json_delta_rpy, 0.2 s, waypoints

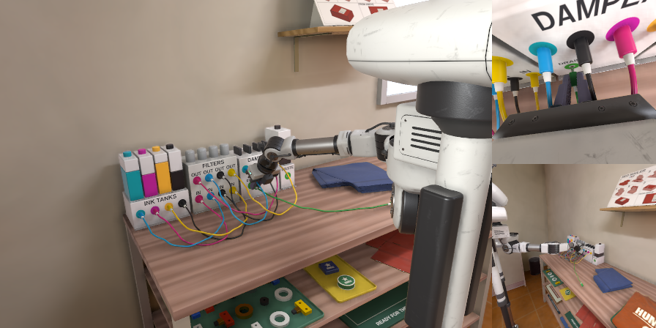R 969 -88 60, 65 0 -76, 0 -100 0, 13. Base. Camera -80 507 532, 84 -45 -31, -49 -87 -6

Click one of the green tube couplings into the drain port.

{"arm": {"position": {"x": 7.1, "y": -0.3, "z": 0.1}, "rotation": {"roll": -0.1, "pitch": 0.5, "yaw": -0.4}, "grip": 0.00}}
